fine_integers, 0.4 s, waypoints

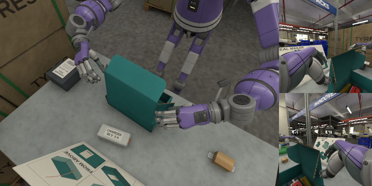R 606 -133 218, 5 72 -69, 84 34 41, 52, tips 14 13 124, 21 80 126, 4 80 125, -12 81 121. L 605 157 219, 5 -72 -70, -84 34 -41, 52, tips 14 -13 124, 21 -80 125, 4 -81 125, -12 -81 122. Base. Camera 836 194 702, -43 -27 -86, -55 83 2
60618,-13299,21775,-12833,-22791,-10042,5210,1416,1313,12400,2102,8018,12551,366,8028,12523,-1207,8122,12132,60495,15732,21875,12914,-22805,10048,5209,1414,-1330,12415,2101,-8015,12544,381,-8063,12488,-1241,-8120,12180,0,0,0

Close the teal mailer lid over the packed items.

57884,-10343,21007,-12808,-22780,-10097,5234,1495,1304,12407,2103,8068,12586,364,8016,12519,-1203,8109,12130,57776,12686,21111,12874,-22791,10109,5194,1523,-1370,12428,2078,-8096,12483,418,-8118,12509,-1220,-8199,12136,-5,-2,1
